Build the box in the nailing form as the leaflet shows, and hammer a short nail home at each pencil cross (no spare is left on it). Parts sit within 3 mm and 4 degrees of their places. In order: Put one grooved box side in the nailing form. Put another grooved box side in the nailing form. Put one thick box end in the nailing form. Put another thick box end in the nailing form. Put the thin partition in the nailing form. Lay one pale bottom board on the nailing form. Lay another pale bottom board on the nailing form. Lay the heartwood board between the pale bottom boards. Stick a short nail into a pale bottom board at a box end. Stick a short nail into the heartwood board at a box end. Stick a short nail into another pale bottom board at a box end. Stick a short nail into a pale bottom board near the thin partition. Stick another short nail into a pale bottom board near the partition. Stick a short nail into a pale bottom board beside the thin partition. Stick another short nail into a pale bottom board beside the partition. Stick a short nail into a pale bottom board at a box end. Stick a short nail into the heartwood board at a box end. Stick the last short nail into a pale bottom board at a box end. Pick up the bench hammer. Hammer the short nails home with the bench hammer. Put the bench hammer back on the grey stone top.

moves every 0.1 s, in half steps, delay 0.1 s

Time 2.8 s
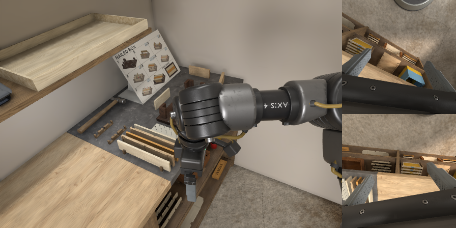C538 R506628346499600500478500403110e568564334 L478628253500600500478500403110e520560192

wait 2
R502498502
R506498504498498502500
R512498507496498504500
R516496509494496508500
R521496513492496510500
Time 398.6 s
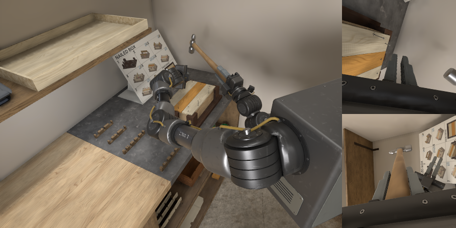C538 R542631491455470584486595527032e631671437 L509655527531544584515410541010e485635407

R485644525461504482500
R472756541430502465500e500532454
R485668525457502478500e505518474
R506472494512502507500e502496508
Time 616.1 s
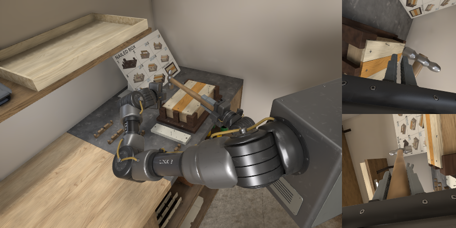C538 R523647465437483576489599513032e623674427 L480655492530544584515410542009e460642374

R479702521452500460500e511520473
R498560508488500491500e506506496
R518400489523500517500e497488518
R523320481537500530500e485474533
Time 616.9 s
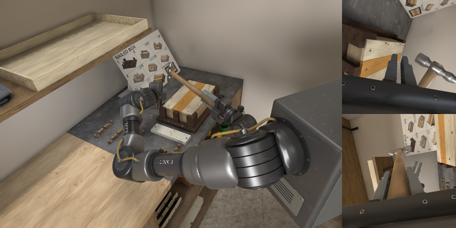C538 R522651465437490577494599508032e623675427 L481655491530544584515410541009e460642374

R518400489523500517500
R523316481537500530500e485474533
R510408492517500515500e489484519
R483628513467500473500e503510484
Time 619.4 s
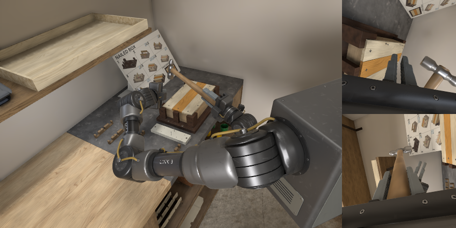C538 R523649465438486577491599511032e623675426 L481655491530544584515410542009e460642374

R496540504496500496500
R518404489519500513500
R523320483535500528500e485476533
R512392489519500517500e487482521
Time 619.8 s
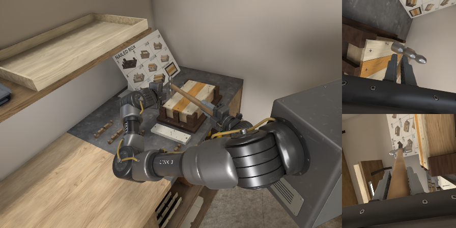C538 R522654466438488577492599510032e624678422 L481655491530544584515410542009e460642373

R484604509473500477500e499506486
R477704519450500458500e507520470
R494578508483500485500
R516410491521500517500
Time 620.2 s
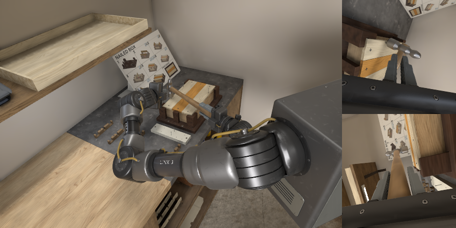C538 R520664466437499578499600500037e623677422 L481655491530544584515410541009e460642373

R523322483537500530500
R512392489521500519500e489484521
R484604509473500477500e499506488
R475704517452500458500e507518472
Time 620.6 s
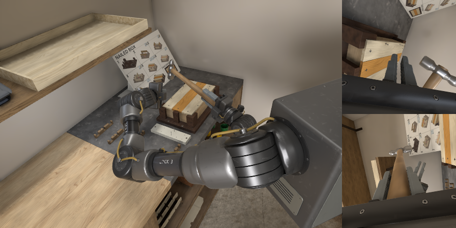C538 R523645465438481576487598515032e623676425 L481655491530544584515410541009e460642374

R494584508481500485500e503508488
R514412491521500515500e499490516
R523322483537500530500e489478532
R512390489521500519500e489484519
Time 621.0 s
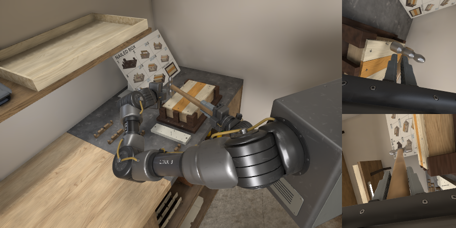C538 R522654466438488577493599509032e624677423 L481655491530544584515410542009e460642373

R486606509473500479500e501510484
R477704519450500460500
R494580508483500485500
R514412489521500515500
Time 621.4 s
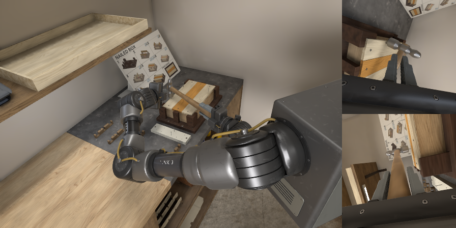C538 R520665466437498578498600501037e623677422 L481655491530544584515410541009e460642373

R525322481537500528500e490476534
R514392489521500517500
R484604509473500477500
R475702519450500460500e507520470
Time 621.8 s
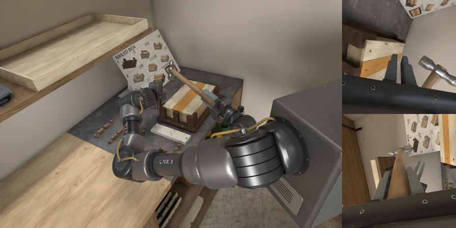C538 R523646464438481576488598515032e622675426 L481655491530544584515410541009e460642374

R492580508481500487500
R516410491521500515500
R525322483537500530500
R514388489521500519500e489482523
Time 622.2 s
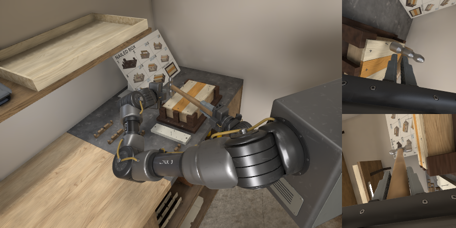C538 R522655465438488578493599509032e624677423 L481655491530544584515410542009e460642373

R484602509473498477500e502506490
R475702519450500458500e507518474
R492586508481500485500
R514412491521500517500
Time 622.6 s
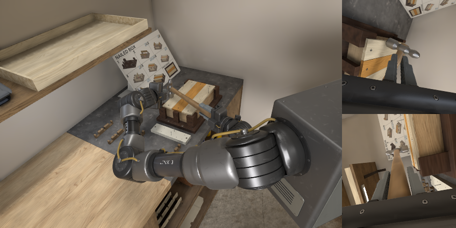C538 R520665466437499578499600500037e623677422 L481655491530544584515410541009e460642373

R523320483537500530500
R523322481537500530500e484472535
R517390483525500521500
R508460494
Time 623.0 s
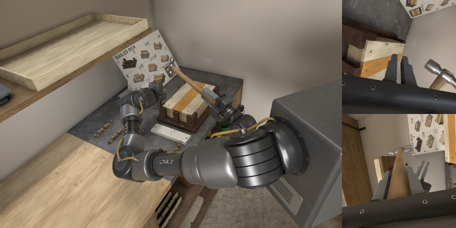C538 R524638463440473575483596521032e622675426 L481655491531544584515410542009e460642374

hold
hold
hold
R502494498506500504500
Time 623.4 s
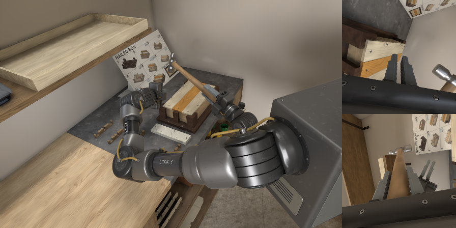C538 R524636463440472575482596521032e621674427 L481655491530544584515410542009e460642374

R502494498
R502496498506498502500
R492564506489496488500
R475706523454496460500e523524473
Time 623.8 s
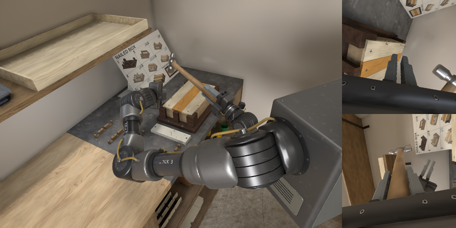C538 R524637463439473574483596521032e622674428 L481655491530544584515410542009e460642374

R475740527446500454500e517526467
R496586508483502487500
R516414489523502517500
R523324481537500530500e487478531
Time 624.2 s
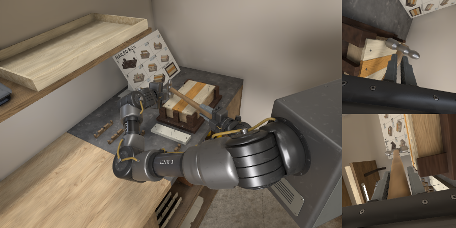C538 R521662466436494576497600505032e625677424 L481655491530544584515410541009e460642373

R512390491521500519500e489484521
R486604511473500479500e503508488
R479704521452502460500e511522469
R496582508483502485500
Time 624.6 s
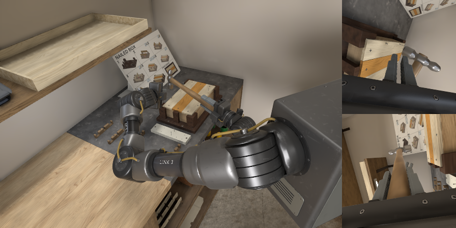C538 R522651465436488576492599509032e624675426 L481655491530544584515410541009e460642374

R516412489521500515500
R523322483535500528500
R512394489521500517500e489484521
R484606511473500477500e502506490
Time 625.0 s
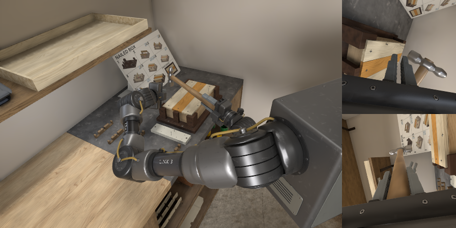C538 R523644465438479575487598516032e624676426 L481655492531544584515410542009e460642374

R477706519450500460500e511520473
R496580508481500487500
R516412489521500515500
R523322483537500530500
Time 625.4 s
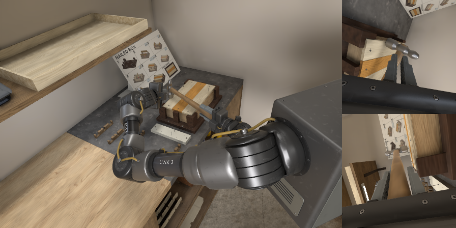C538 R521662466436494577496600504032e625677424 L481655491530544584515410541009e460642373

R512390489521500519500e487482521
R486606511473500477500e501506488
R477704521452500458500e509518474
R494586510481502485500e505510488
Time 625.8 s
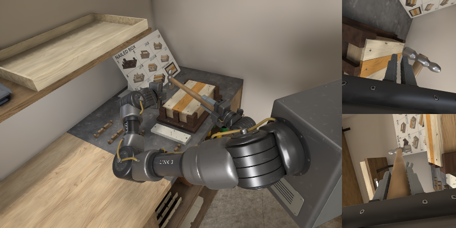C538 R521660466436497577499600503032e624675427 L481655491530544585515410541009e460642374

R514412489521500517500
R523324481535500530500
R511390487521500517500
R486604509473500477500e503508488
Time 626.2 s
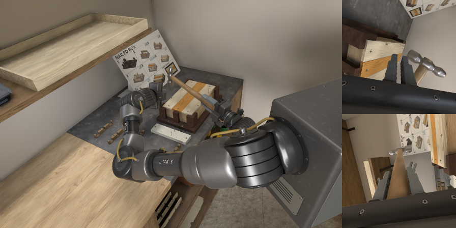C538 R523650465437483576490599513032e624675427 L481655492531544584515410542009e460642374

R477704521452500458500
R494582510481500485500
R516410491521500517500
R523322481537500530500e487476533
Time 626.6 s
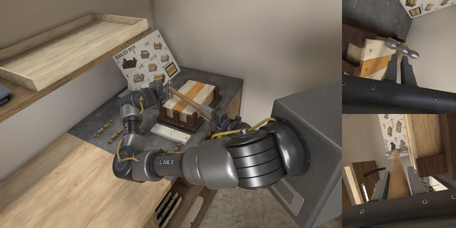C538 R521662466436495577497600504032e625677424 L481655491530544584515410541009e460642373

R512388489523500519500e489480523
R486602509475500479500e502506490
R477704519452500460500
R494584508481500485500
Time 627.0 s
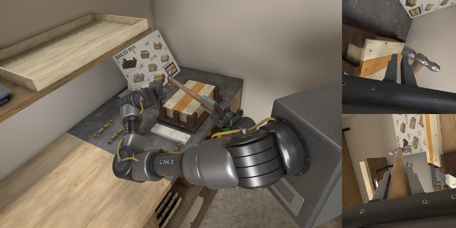C538 R522652465436488576493599510032e624675427 L481655491530544584515410541009e460642374

R514408491521500517500
R523320481537500530500e487476533
R521318479539500532500e482470535
R515390483525500521500
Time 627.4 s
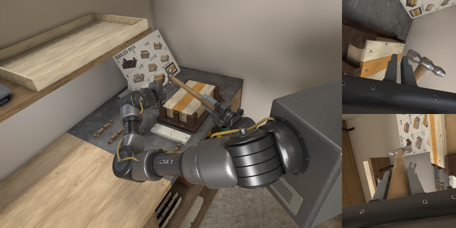C538 R523645464438479575487598517032e624675427 L481655492531544584515410542009e460642374

R506460494510500510500
hold
hold
R502492500506500506500
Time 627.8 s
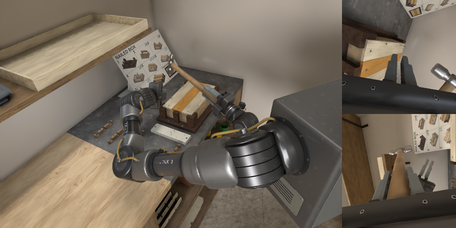C538 R524637463438473574483596521032e623673430 L481655491530544584515410542009e460642373

R500518504500502502500
R481644519467502475500e509520474
R467756529440500453500e510530460
R483662515463500470500
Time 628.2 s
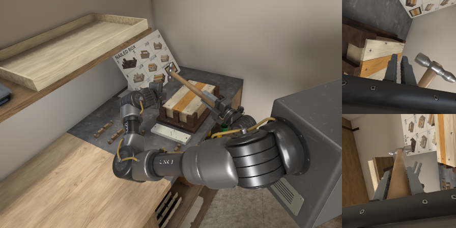C538 R522653466437489577493599508032e623674428 L481655491530544584515410541009e460642374

R508464496512500509500
R523346483531500523500
R521336483533500527500e487476533
R496516500492500494500e496496502
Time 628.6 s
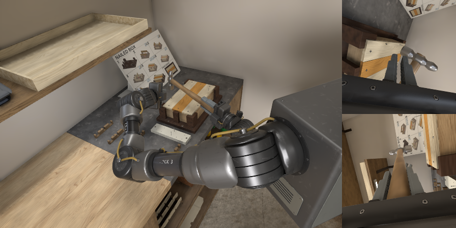C538 R523649465438481576488598515032e624676426 L481655491531544584515410542009e460642374

R475696519450500460500e505516474
R485656517463500470500
R508464498510500510500
R523348485531500525500
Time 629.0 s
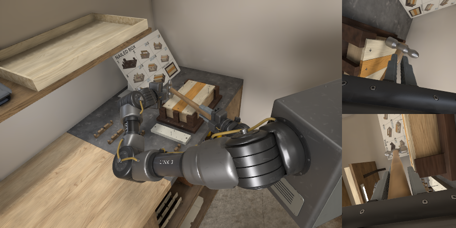C538 R521665466436495577497600504033e624676425 L481655491530544585515410541009e460642373

R521336483531500527500e485476531
R496516500492500494500e496498502
R475698519452500460500e505518474
R485658517463502470500
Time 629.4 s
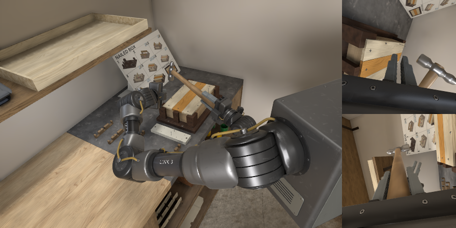C538 R522653465437488577492599509032e623674428 L481655491530544584515410541009e460642374

R508464498508500508500
R521348483531500525500
R521332483535500528500
R502484498502500502500e497508484
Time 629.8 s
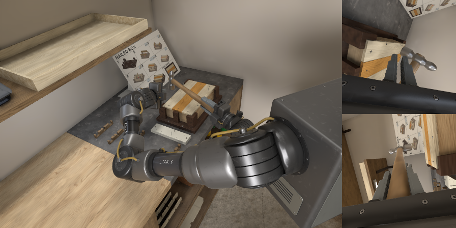C538 R523649465438482576488598514032e624675427 L481655492531544584515410542009e460642373

R479674517456500464500e508528458
R477702519452500460500
R498534502494500494500
R517396487523500517500
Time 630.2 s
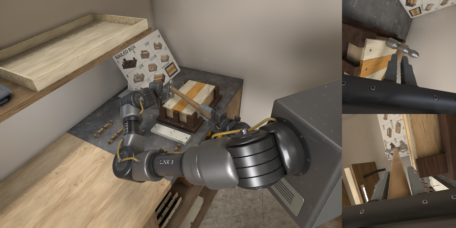C538 R520666466437498577498600502036e624678422 L481655491530544584515410541009e460642374

R525320483537500530500e490476534
R510414492517500515500e491486518
R482630511467500473500e501510484
R475706519450500458500e509522468
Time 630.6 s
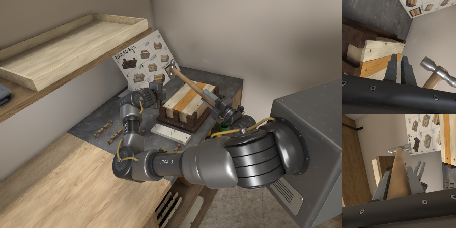C538 R523647465438481576488598515032e623675426 L481655491530544584515410541009e460642374

R494564506487500489500e506506490
R516400489523500517500e501490518
R525320483537500530500e492478534
R510414492517500513500e493488516
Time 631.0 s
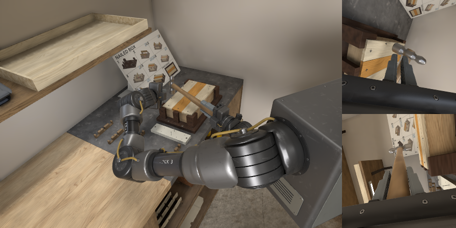C538 R522654465438486577491599510032e624677423 L481655491530544584515410542009e460642373

R482628511469498473500e503510482
R477706519452500460500
R496564506488500491500
R516400489519500513500
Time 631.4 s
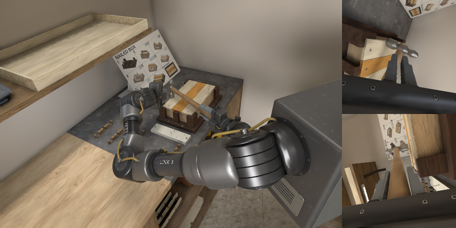C538 R520666466437497578498600502035e624677423 L481655491530544584515410541009e460642373

R523320483533500527500e488476537
R521330481535500528500e484474537
R513402485523500519500e491484522
hold
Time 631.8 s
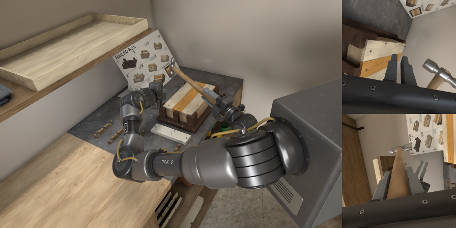C538 R524641464439477576485597518032e623674427 L481655491531544584515410542009e460642374

hold
R502496500506500506500
R502494498508500506500
R502494498508500506500
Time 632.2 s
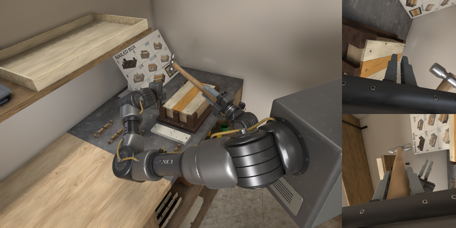C538 R524637463439474575483596520032e622674428 L481655491530544584515410542009e460642374

hold
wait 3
R502496500
hold
hold
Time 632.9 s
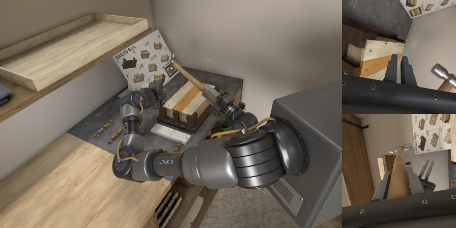C538 R524637463439473574482596521032e622674428 L481655491530544584515410542009e460642374

R498498498504498504500
R494524500500494498500
R477650517469494471500e521516485
R469756531442498451500e521526469
R487666519463502470500
